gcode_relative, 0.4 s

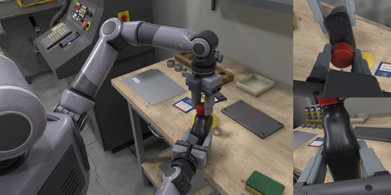R 436 341 135, 18 98 -9, 98 -18 -1, 55. L 442 375 222, 0 0 -100, -81 59 0, 38. Camera 492 -291 712, -27 79 -55, 96 26 -10

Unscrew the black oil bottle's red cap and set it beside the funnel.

T1 G91 G1 X0.0 Y0.0 Z0.0 A0.0 B0.0 C0.0 S51.0
T2 G91 G1 X0.8 Y0.0 Z1.5 A0.0 B-0.1 C44.8 S28.1
